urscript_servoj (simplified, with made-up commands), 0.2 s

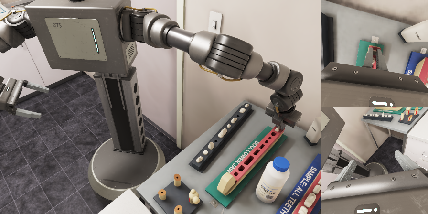R joints 62 41 -50 129 -65 23 -101, 355 -74 252, -31 79 -52, 95 28 -15, 110. L joints 100 46 117 83 36 14 99, 154 811 72, -29 23 -93, 59 81 1, 11. Torso joints 756. Base. Camera 874 498 764, -72 -18 -66, -20 98 -5
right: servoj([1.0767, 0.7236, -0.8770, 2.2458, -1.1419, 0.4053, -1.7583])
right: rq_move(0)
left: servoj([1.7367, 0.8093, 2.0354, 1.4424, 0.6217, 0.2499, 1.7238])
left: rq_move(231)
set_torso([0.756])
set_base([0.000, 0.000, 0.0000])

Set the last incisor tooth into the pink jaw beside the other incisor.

right: servoj([1.0835, 0.7139, -0.8790, 2.2450, -1.1446, 0.4007, -1.7485])
left: servoj([1.7249, 0.8277, 2.0560, 1.4168, 0.6247, 0.2653, 1.7292])
left: rq_move(255)
set_torso([0.755])
